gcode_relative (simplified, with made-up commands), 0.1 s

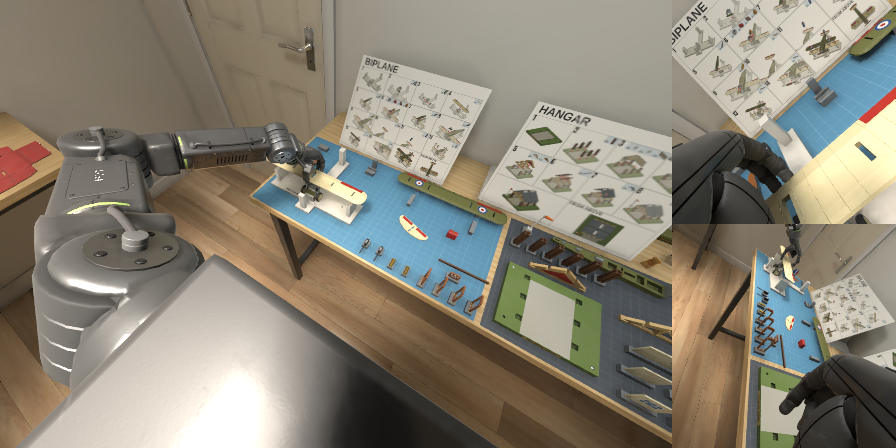R 300 -448 1043, 0 0 -100, 50 86 0, 28, tips 12 12 105, 13 67 105, 5 37 62, -9 34 55, -18 33 50. L 528 383 898, 2 -1 -100, -100 0 -2, 49, tips 13 -7 105, 20 -69 105, 5 -69 105, -9 -35 47, -18 -36 43. Base. Head 32 56. Camera 112 38 1430, 47 30 -83, 54 -84 0

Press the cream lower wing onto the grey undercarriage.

T1 G91 G1 X0.0 Y0.0 Z0.0 A0.0 B0.0 C0.0 S27.9
T2 G91 G1 X0.0 Y-0.1 Z-4.0 A0.0 B0.1 C0.5 S34.6
